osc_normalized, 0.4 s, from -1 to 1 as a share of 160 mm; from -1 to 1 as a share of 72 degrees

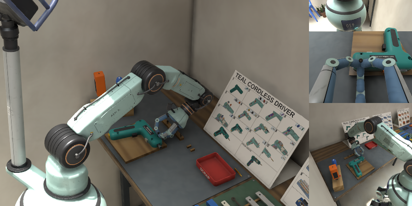R 393 -62 48, -79 30 -54, 56 72 -42, 1, tips 0 -8 133, 8 5 132, -6 4 132. Base. Camera -714 -932 1263, 63 50 -59, 63 -78 0

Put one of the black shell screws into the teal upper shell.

[0.000, 0.010, 0.003, 0.000, 0.000, 0.000, 1.00, 0.000, 0.000, 0.000, 0.000, 0.000, 0.000, 0.000, 0.000, 0.000, 0.000, 0.000, 0.000]
